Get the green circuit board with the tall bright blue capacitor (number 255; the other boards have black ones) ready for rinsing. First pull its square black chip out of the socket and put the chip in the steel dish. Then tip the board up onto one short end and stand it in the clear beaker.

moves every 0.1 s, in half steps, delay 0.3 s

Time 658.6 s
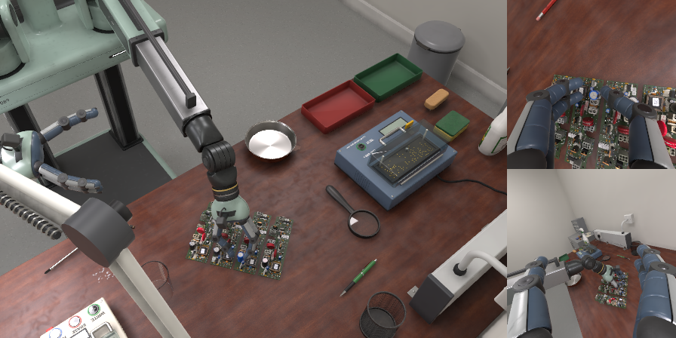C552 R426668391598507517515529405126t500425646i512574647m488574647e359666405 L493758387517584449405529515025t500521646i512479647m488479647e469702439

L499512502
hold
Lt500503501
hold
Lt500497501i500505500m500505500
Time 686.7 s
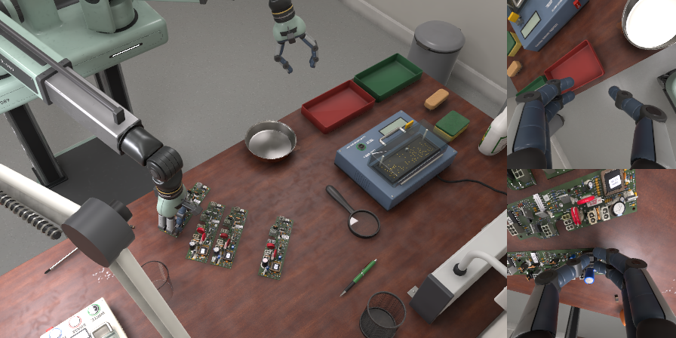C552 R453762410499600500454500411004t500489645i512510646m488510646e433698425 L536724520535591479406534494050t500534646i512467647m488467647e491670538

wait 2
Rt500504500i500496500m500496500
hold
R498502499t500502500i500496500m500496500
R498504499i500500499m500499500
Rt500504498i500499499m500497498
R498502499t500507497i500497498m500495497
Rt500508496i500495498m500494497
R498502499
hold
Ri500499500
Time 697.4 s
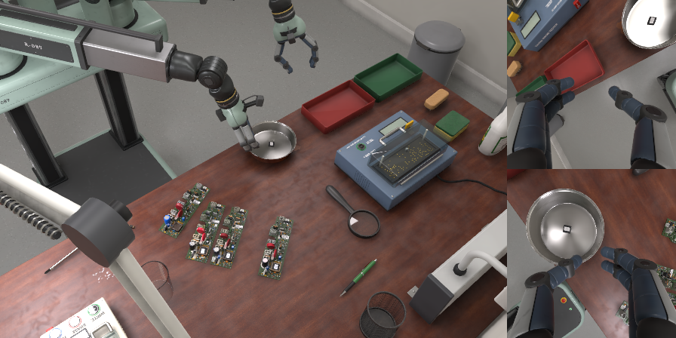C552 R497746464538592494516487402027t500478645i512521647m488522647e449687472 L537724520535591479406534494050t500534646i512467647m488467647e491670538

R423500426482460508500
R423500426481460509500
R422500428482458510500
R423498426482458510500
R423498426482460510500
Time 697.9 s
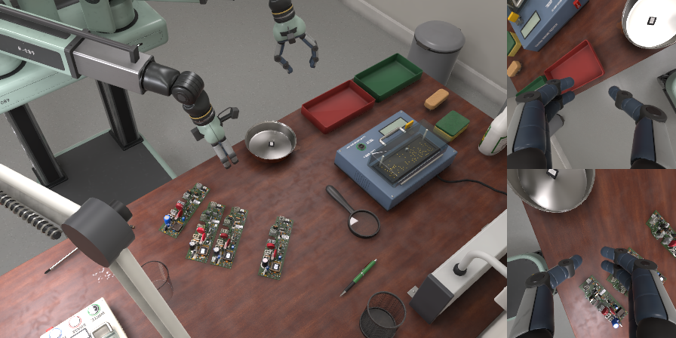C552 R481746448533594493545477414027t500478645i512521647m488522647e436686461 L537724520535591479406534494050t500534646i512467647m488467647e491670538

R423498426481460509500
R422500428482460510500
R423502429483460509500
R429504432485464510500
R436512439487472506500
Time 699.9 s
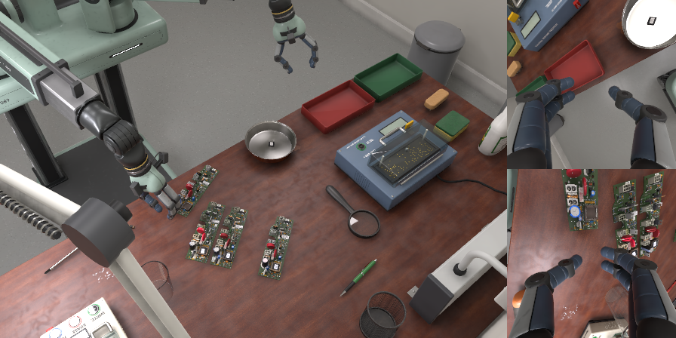C552 R446753415527595486585470456026t500478645i512521647m488521647e410692440 L536724520535591479406534494050t500534646i512467647m488467647e491670538

R515516553
R510524538
R508530526
R503532511
R501528505
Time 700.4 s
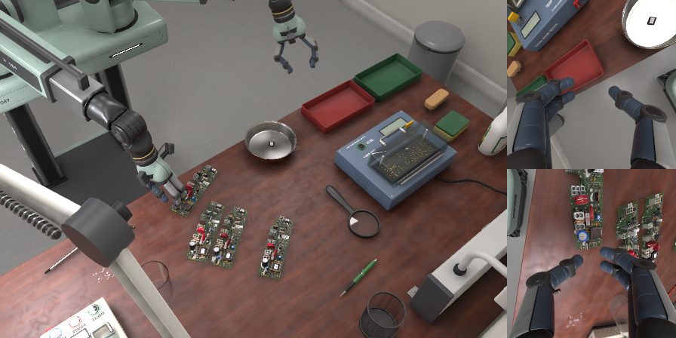C552 R449756425527595485584469456024t500479645i512520646m488520647e412694449 L536724520535591479406534494050t500534646i512467647m488467647e491670538

R499522502
R500514500
hold
hold
hold
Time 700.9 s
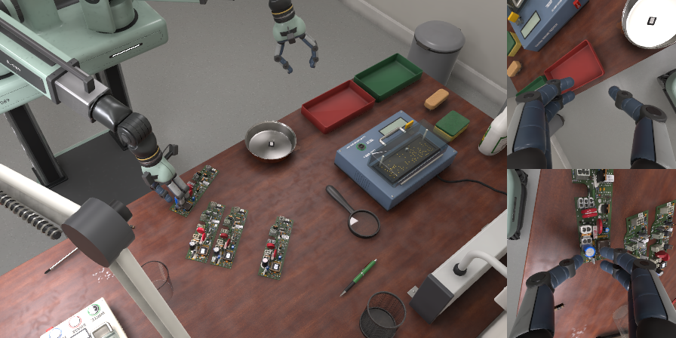C552 R449762428527595485584469455024t500479645i512520646m488520647e412699450 L536724520535591479406534494050t500534646i512467647m488467647e491670538

Rt500504500i500495500m500495500
hold
Rt500504500i500495500m500495500
Rt500504500i500495500m500495500
Rt500504500i500495500m500495500
Rt500504500i500495500m500495500
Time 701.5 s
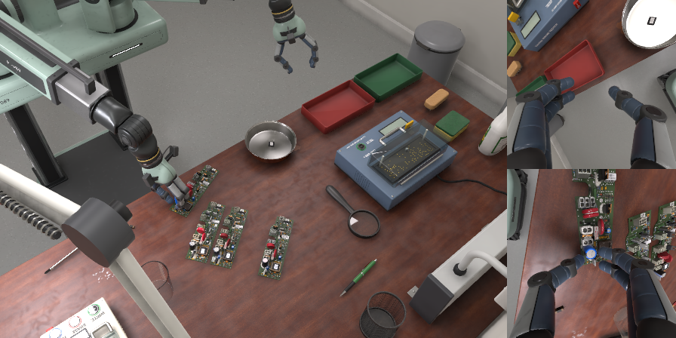C552 R449762428527595485584469456017t500482645i512516647m488517647e412699450 L536724520535591479406534494050t500534646i512467647m488467647e491670538

Rt500504500i500495500m500495500
Rt500499500i500499500m500495500
Rt500501500i500499500m500499500
Rt500511495i500491496m500493496
Rt500522489i500483492m500485492
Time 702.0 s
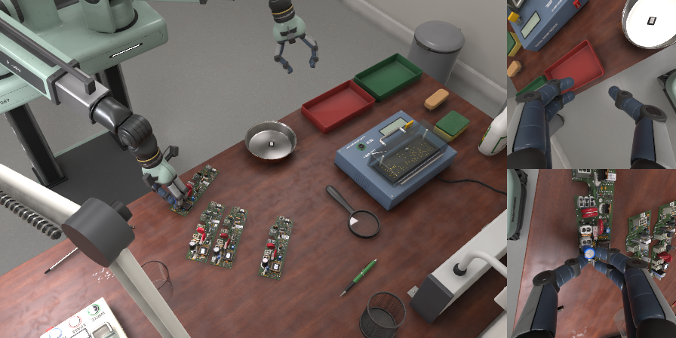C552 R449762428527595485584469456006t500487646i512511647m488510647e412699450 L536724520535591479406534494050t500534646i512467647m488467647e491670538

Rt500527485i500478489m500479489
Rt500519489i500483491m500484492
Rt500512494i500489495m500488495
Rm500486493
Ri500489495m500485493
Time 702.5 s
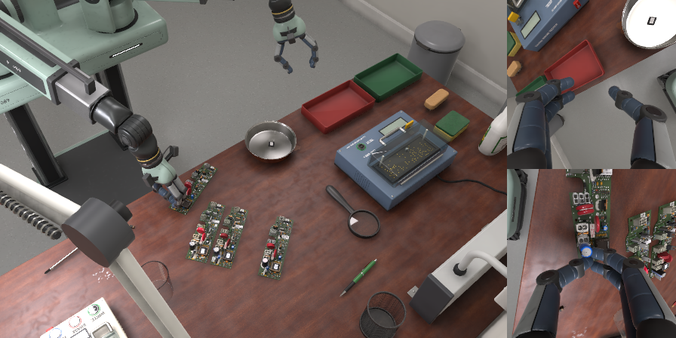C552 R449762428527595485584469455000t500495642i512504645m488506645e412699450 L536724520535591479406534494050t500534646i512467647m488467647e491670538

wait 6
Rt500506497i500494497m500492496
Rt500499500i500499500m500499500
Rt500498500i500502500m500502500
Rt500496500i500504500m500504500
Rt500488501i500513500m500512500
Rt500482502i500515501m500516500
Rt500488502m500512500
Rt500494502i500507501m500506501
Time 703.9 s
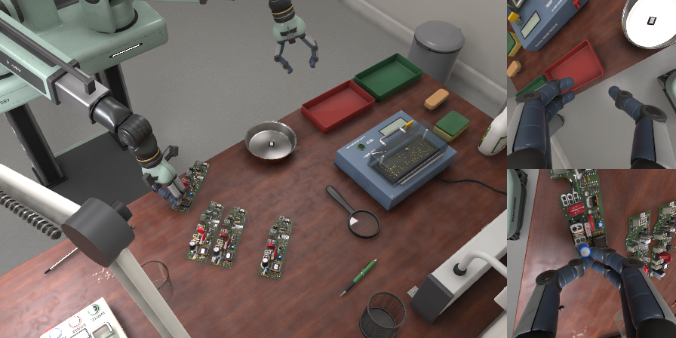C552 R449762428527595485584469456000t500493642i512506645m488508646e412699450 L536724520535591479406534494050t500534646i512467647m488467647e491670538

hold
Rt500499501
hold
hold
hold
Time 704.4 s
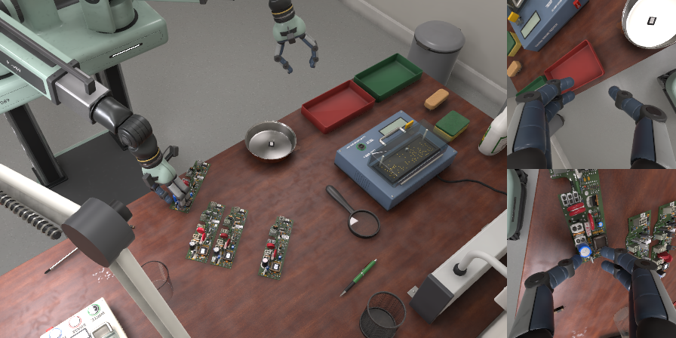C552 R449762428527595485584469456028t500477646i512522646m488522647e412699450 L536724520535591479406534494050t500534646i512467647m488467647e491670538

R500496500
R500494500
R498490499
R497486501
R497478501
R500474504500496500500
R499472509500490500500
R500474516500484500500
R499476521500480500500
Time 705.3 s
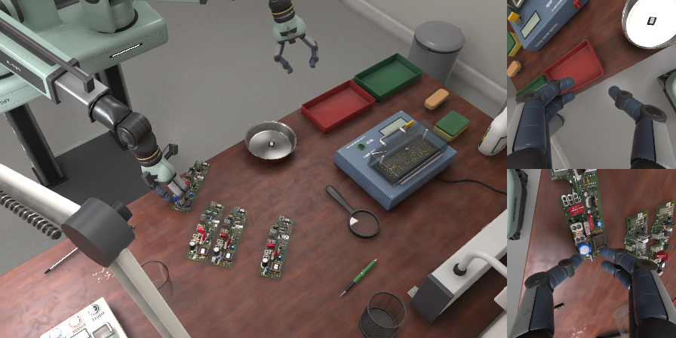C552 R449760428527595485584469456028t500477646i512522646m488522647e412696451 L536724520535591479406534494050t500534646i512467647m488467647e491670538

R499482521500478500500
R499488518501480498500
R500494512
R499496506
R499498502502498501500
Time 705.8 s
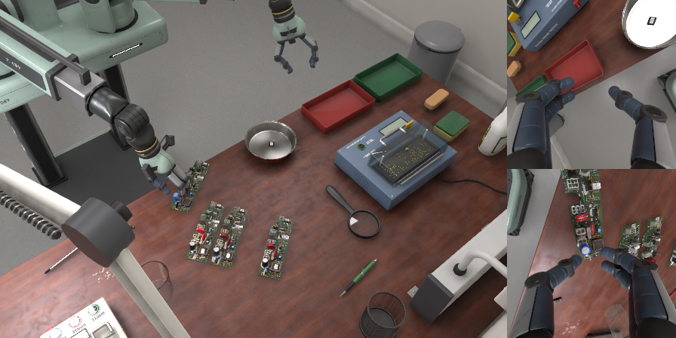C552 R449755432529595489589469466028t500477646i512522646m488522647e411693452 L536724520535591479406534494050t500534646i512467647m488467647e491670538

hold
hold
R498498499500500500500
R498500499t500501500m500499500
R498504499t500504499i500497500m500497499
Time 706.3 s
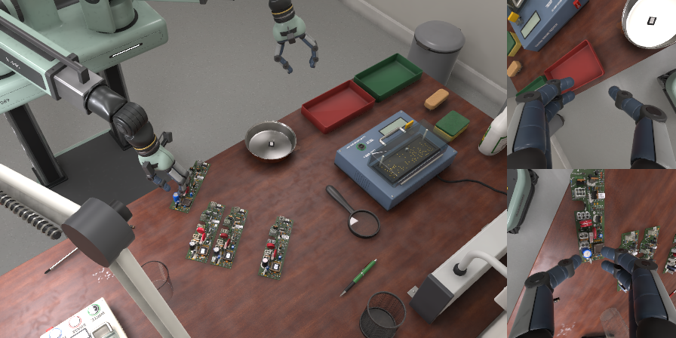C552 R449755433529595491590469470028t500477646i512522646m488522647e411693452 L536724520535591479406534494050t500534646i512467647m488467647e491670538

R498510499t500501500i500501500m500499500
R498520499500498500500i500499500m500499500
R498526499
R498528499
R498526499
R498522499
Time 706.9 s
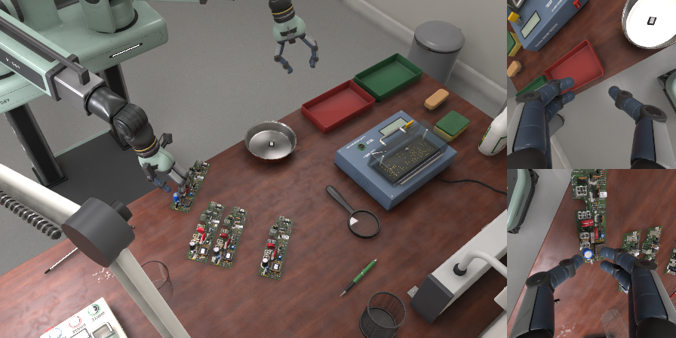C552 R449757433529595491590469470025t500479645i512521646m488521646e411695452 L536724520535591479406534494050t500534646i512467647m488467647e491670538

R498514499
R500506500
R500502500
hold
hold
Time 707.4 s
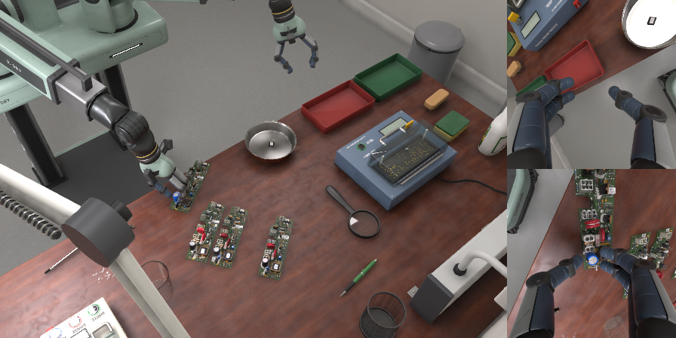C552 R449762433529595491591469471024t500479645i512520646m488520646e411698452 L536724520535591479406534494050t500534646i512467647m488467647e491670538

hold
Rt500505500i500496500m500495500
R500498500
Rt500505500i500496500m500495500
Rt500505500i500496500m500495500
Rt500505500i500496500m500495500
Rt500505500i500496500m500495500
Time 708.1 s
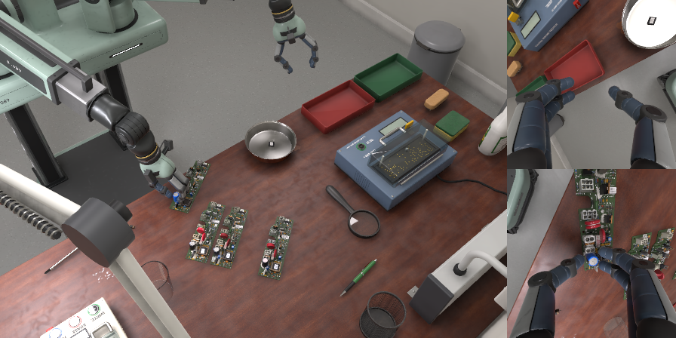C552 R449762433529595491591469471017t500483645i512517646m488516647e411699452 L536724520535591479406534494050t500534646i512467647m488467647e491670538

Rt500500499i500496500m500500499
Rt500499499i500496500m500500499
Ri500495500
Rt500506498i500497499m500496499
Rt500516493i500491495m500488495
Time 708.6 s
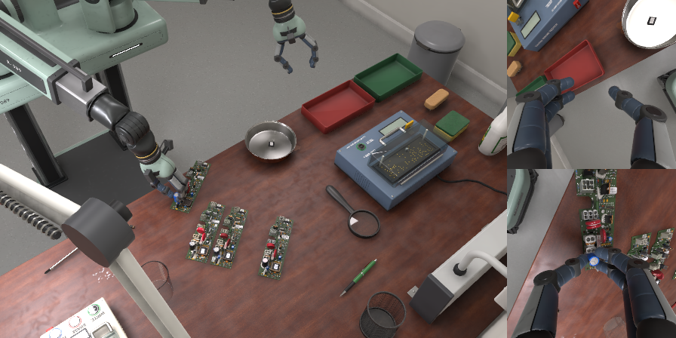C552 R449762433529595491591469471010t500486646i512513647m488513647e411699452 L536724520535591479406534494050t500534646i512467647m488467647e491670538

Rt500522490i500487493m500484494
Rt500519491i500487494
hold
Rm500484493
hold
hold
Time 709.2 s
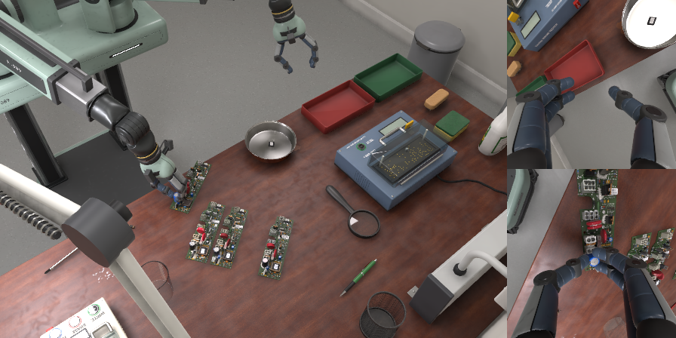C552 R449762433529595491591469471005t500489644i512509646m488512646e411699452 L536724520535591479406534494050t500534646i512467647m488467647e491670538

R500500500
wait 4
R498490499
R498480499
R499464497
R499450497498500499500
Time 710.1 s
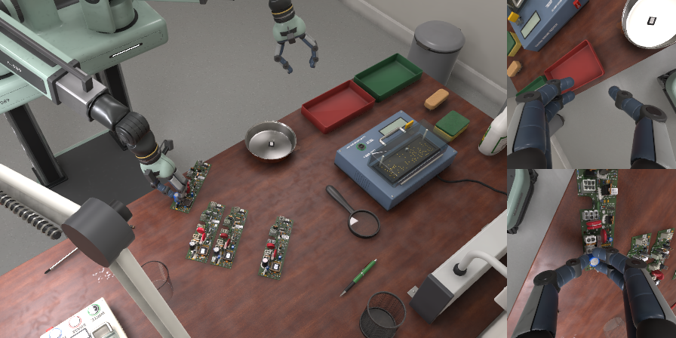C552 R449762433529595491590469471005t500489644i512509646m488512646e411699452 L536724520535591479406534494050t500534646i512467647m488467647e491670538

R499438490493498500500
R497432482486498501500t500520489i500486493m500482491
R495428469475496504500t500522488i500484492m500480490
R493428456466496506500t500525486i500482491m500478489
R491426448459494506500
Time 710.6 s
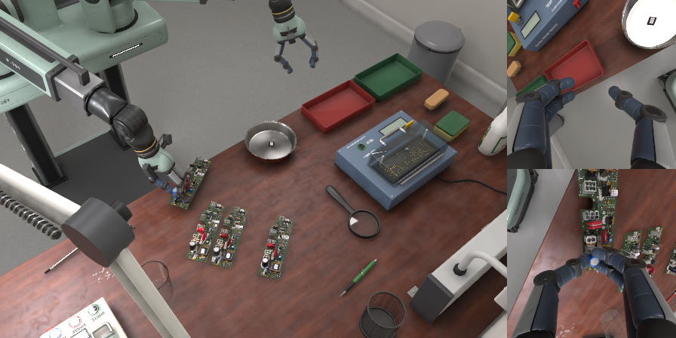C552 R449753432529595489591469472004t500489644i512508646m488512646e410691453 L536724520535591479406534494050t500534646i512467647m488467647e491670538

R490428443456494507500m500478489
R491428441454494508500
R492428439454494508500
R492428439452494507500
R489428440452494507500
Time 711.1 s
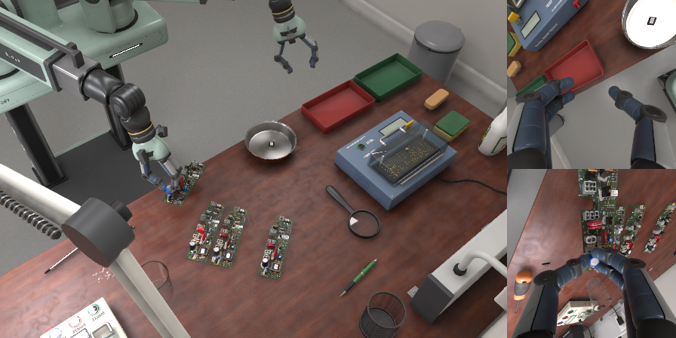C552 R447740423527591468593467482003t500489644i512508645m488512646e410683456 L536724520535591479406534494050t500534646i512467647m488467647e491670538

R489430440452494507500
R489434440452494507500
R490440438452494507500
R489448440452494507500
R489458440454494508500
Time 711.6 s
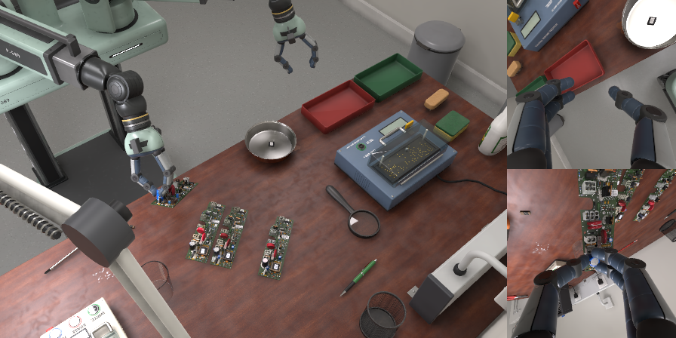C552 R445723408524575438595469499003t500489644i512508645m488512646e409678459 L536724520535591479406534494050t500534646i512467647m488467647e491670538

R490464443453494509500
R489468440451494508500
R489470440452494507500
R489472440452492507500
R491472441452492507500
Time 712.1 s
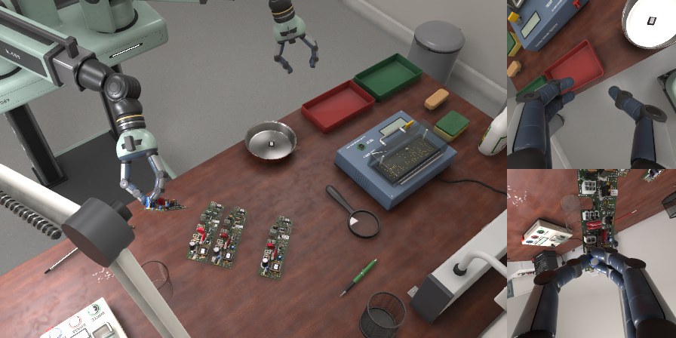C552 R443713395523551417596477513003t500489644i512508645m488512646e407682458 L536724520535591479406534494050t500534646i512467647m488467647e491670538

R491472441452494507500
R488472442454494508500m500477488
R489476445456494507500
R490482450461494507500
R494494459472496504500
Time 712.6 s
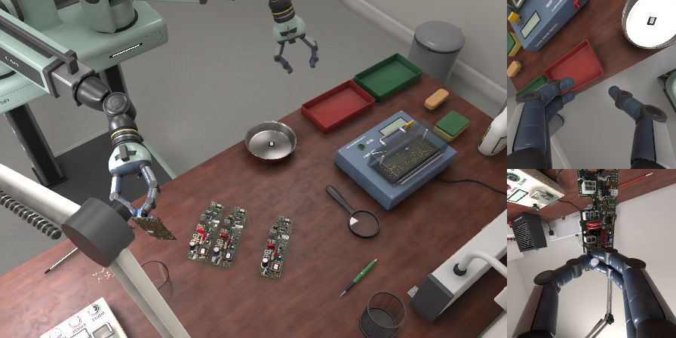C552 R441706382526521406596488524003t500489644i512508645m488512646e405691453 L536724520535591479406534494050t500534646i512467647m488467647e491670538

R497504470482496503500
R497510482490498501500
R497510489
hold
hold
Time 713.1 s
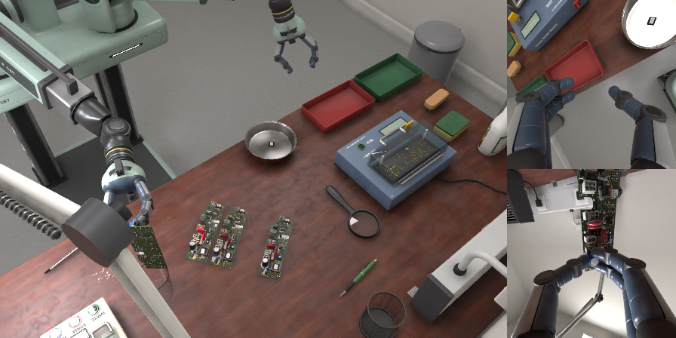C552 R440704373529501404596498529003t500489644i512508645m488511646e403699446 L536724520535591479406534494050t500534646i512467647m488467647e491670538

hold
R497498501501500503500
R497500501500500504500
R497502501501500505500
R497506501501500505500
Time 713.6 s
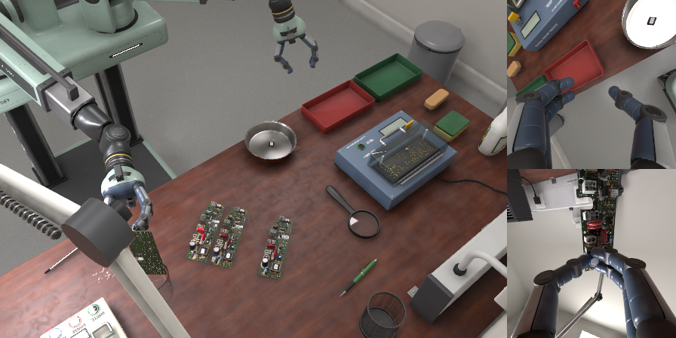C552 R439706372529500404596499529003t500489644i512508645m488511646e403700446 L536724520535591479406534494050t500534646i512467647m488467647e491670538

R497512501
R497516501
R497522501
R500528500
R500536500
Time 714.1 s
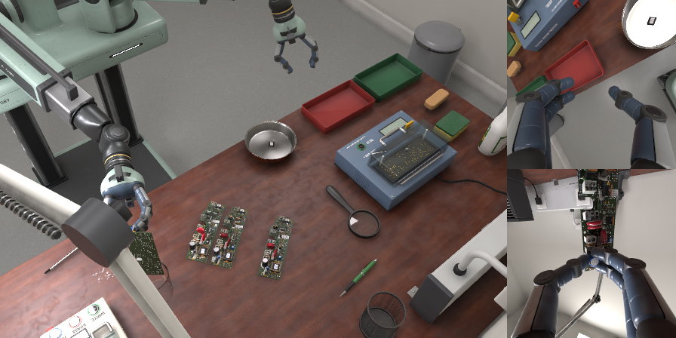C552 R439708372529501404596502529003t500489644i512508645m488511646e403701446 L536724520535591479406534494050t500534646i512467647m488467647e491670538

R500542500
R500548500
R498554499
R499556502497500501500
R500554504
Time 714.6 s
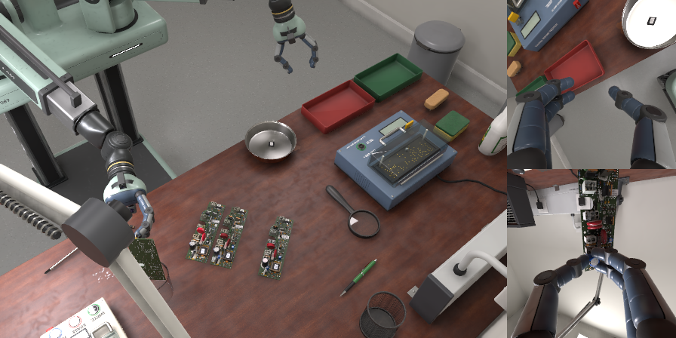C552 R439715373529501404596502529003t500489644i512508645m488511646e403707446 L536724520535591479406534494050t500534646i512467647m488467647e491670538

R499548509494500499500i500484492m500476487
R498542511491500499500
R499536513491500499500
R500532512490500501500
R499526509493500500500
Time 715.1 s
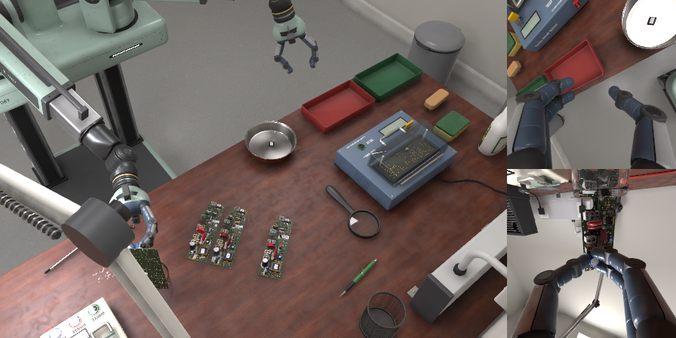C552 R439726374529498404596503529003t500489644i512508645m488511646e403718446 L536724520535591479406534494050t500534646i512467647m488467647e491670538

R499522506493500500500
R499514506
R498508503
R499504502
hold
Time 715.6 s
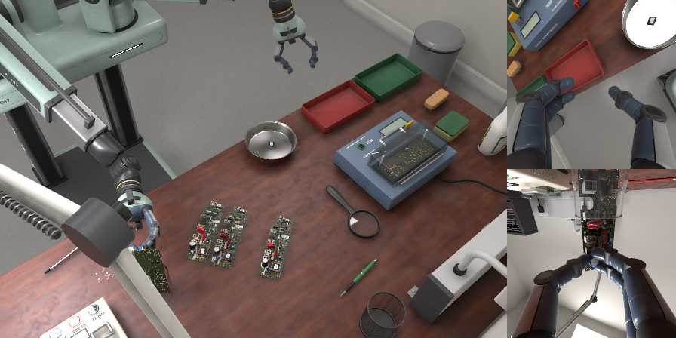C552 R439732376529493405596505529003t500489644i512508645m488511646e404725448 L536724520535591479406534494050t500534646i512467647m488467647e491670538

hold
hold
hold
hold
R500502500
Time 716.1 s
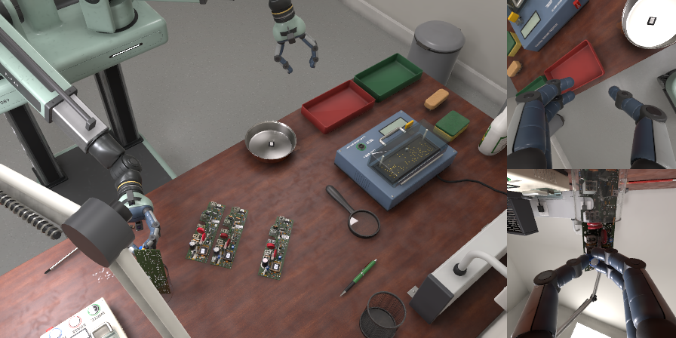C552 R439733376529492405596505529003t500489644i512508645m488511646e404726448 L536724520535591479406534494050t500534646i512467647m488467647e491670538

R500506500
R500508500
R498508499
R498498499
hold
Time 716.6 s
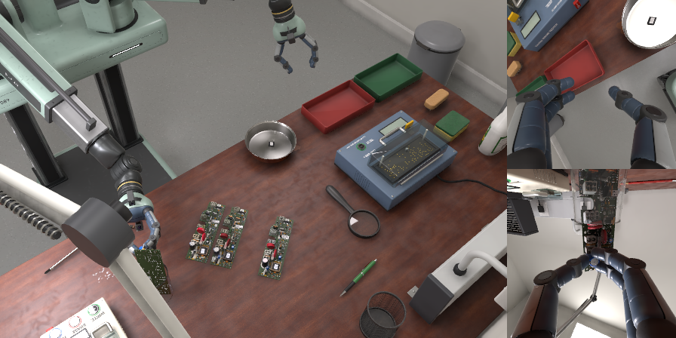C552 R439733376529492405596505529003t500489644i512508645m488511646e404726448 L536724520535591479406534494050t500534646i512467647m488467647e491670538

hold
hold
hold
hold
Rt500522488i500487494m500478488
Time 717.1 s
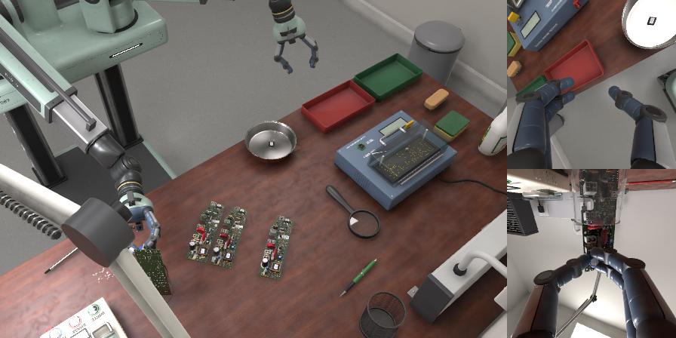C552 R439733376529492405596505529003t500489644i512507645m488511646e404726448 L536724520535591479406534494050t500534646i512467647m488467647e491671538

Rt500510496i500494498m500489496
Rt500499500i500501500m500501500
Rt500498500i500503500m500503500
Rt500496500i500505500m500504500
Rt500487500i500516500m500513500
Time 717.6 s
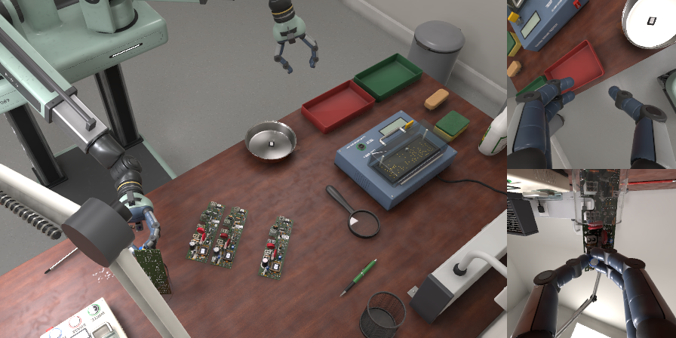C552 R439733376529492405596505529005t500488645i512507645m488512646e404726448 L536724520535591479406534494050t500534646i512467647m488467647e491670538

Rt500487500i500520501m500515500
Rt500491500m500511500
Ri500506501m500503501
Ri500500501
Rm500498500
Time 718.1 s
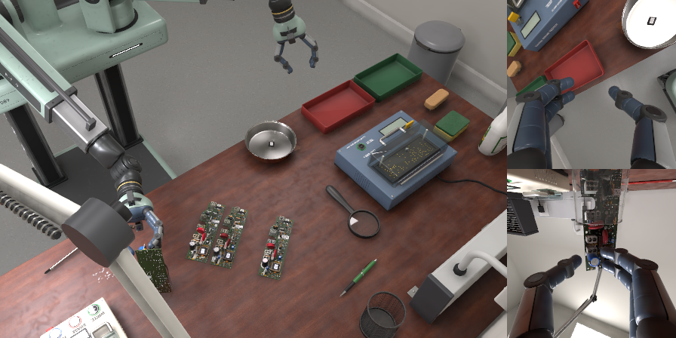C552 R439733376529492405596505529035t500475645i512526646m488527646e404726448 L536724520535591479406534494050t500534646i512467647m488467647e491670538

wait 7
Rt500497500i500502499m500503500
R498498503t500495500i500504499m500505500
R497496510i500504500m500504500
R492496521
R491494532
R487492541
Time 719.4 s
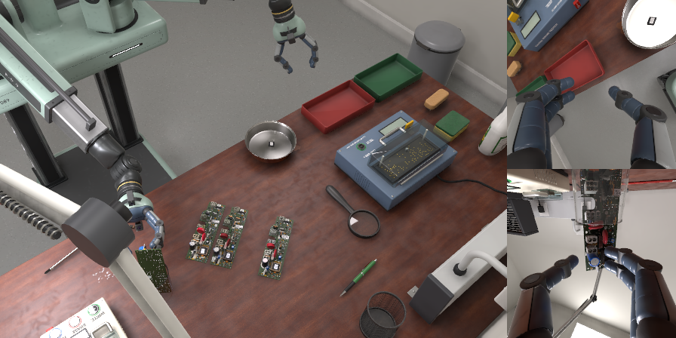C552 R439733376529492405596505529041t500470645i512528646m488529646e404726448 L536724520535591479406534494050t500534646i512467647m488467647e491670538

R486488547
R484476551
R482462554
R483448557
R481436556
